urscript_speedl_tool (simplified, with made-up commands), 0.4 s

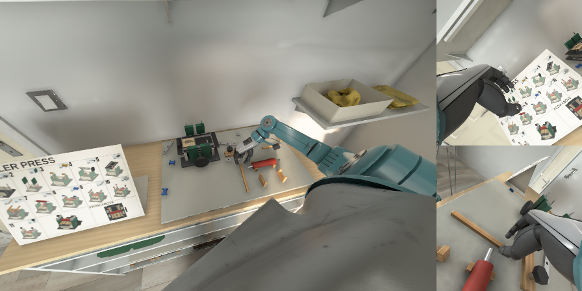R 113 574 424, -4 99 -15, -99 -6 -13, 12, tips 15 27 124, 15 66 126, 6 43 74. L -484 318 87, -9 88 47, 17 47 -86, 40, tips 15 -19 124, 24 -75 125, 6 -74 125. Base. Head -36 47. Camera 1503, 0 73 68, 100 0 0

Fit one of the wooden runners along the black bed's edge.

right: speedl(in_tool([-0.009, -0.005, 0.045, 0.00, 0.00, 0.00]), a=5)
right: rq_move(222)
right: set_thumb([0.000, 0.000, 0.000])
right: set_index([0.000, 0.000, 0.000])
right: set_middle([0.000, 0.000, 0.000])
left: speedl(in_tool([0.000, 0.000, 0.000, 0.00, 0.00, 0.00]), a=5)
left: rq_move(149)
left: set_thumb([0.000, 0.000, 0.000])
left: set_index([0.000, 0.000, 0.000])
left: set_middle([0.000, 0.000, 0.000])
set_base([0.000, 0.000, 0.000])
set_head([0.00, 0.00])
